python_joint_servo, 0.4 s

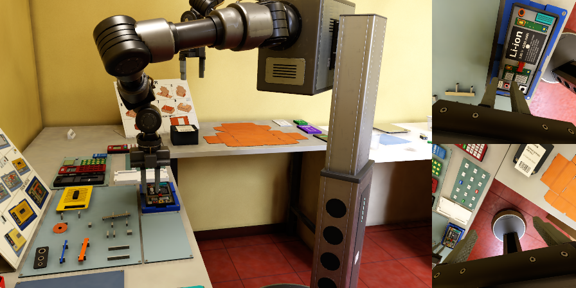R joints 128 -3 -133 95 -42 35 -173, 526 -44 335, 0 0 -100, 0 -100 0, 110. L joints 76 66 -115 119 -58 -22 -86, 341 414 53, 0 0 -100, -69 -72 0, 25. Torso joints 833. Base. Camera -372 1175 476, 52 -81 -27, -84 -54 2
right.servo_j([2.237, -0.048, -2.325, 1.651, -0.738, 0.608, -3.012])
right.gripper.move(0.110)
left.servo_j([1.322, 1.148, -2.001, 2.074, -1.015, -0.393, -1.500])
left.gripper.move(0.025)
torso.move(0.833)
base.move(0.000, 0.000, 0.000)

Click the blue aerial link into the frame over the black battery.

right.servo_j([2.237, -0.047, -2.325, 1.653, -0.738, 0.606, -3.012])
left.servo_j([1.315, 1.375, -1.971, 1.853, -0.948, -0.219, -1.908])
left.gripper.move(0.028)
base.move(0.000, 0.000, -0.001)
